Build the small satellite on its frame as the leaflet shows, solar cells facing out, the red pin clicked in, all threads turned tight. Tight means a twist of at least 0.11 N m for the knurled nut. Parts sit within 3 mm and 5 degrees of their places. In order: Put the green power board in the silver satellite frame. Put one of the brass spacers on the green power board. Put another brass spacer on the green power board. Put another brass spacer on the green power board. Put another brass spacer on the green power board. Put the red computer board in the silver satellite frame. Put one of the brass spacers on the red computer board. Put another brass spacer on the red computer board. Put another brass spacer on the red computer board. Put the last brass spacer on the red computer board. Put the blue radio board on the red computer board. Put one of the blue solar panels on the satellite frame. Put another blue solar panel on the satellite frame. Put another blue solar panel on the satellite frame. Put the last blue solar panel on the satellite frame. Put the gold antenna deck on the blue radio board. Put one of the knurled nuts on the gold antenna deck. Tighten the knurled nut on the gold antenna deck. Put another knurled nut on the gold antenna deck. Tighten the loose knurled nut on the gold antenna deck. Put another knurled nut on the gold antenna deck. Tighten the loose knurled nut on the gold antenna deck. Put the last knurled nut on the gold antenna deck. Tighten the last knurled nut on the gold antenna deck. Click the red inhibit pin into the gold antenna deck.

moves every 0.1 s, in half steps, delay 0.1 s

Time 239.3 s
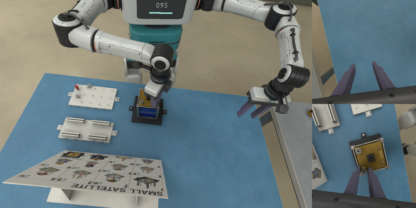C559 R511659345500600500548500587021e440592368 L612661334500600500400500509052e628590407

hold
hold
hold
R500500500498546501500
R500500500498592501500e501488502
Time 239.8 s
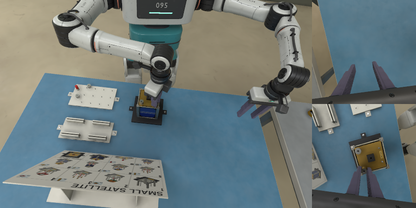C559 R511659345500600500560500580017e440591368 L612661334500600500400500509052e628590407

R500500500500608500500
R500500500500608500500
R500500500500608500500
R500500500500610500500e499486503
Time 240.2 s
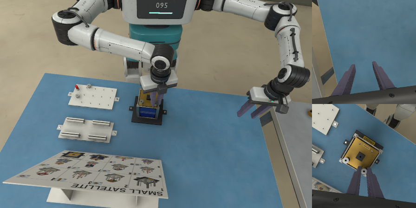C559 R512659345500600500599500512017e440589368 L612661334500600500400500509052e628590407

R499500498500610500500
R499500498500610500500
R499500498500610500500
R499500498500610500500
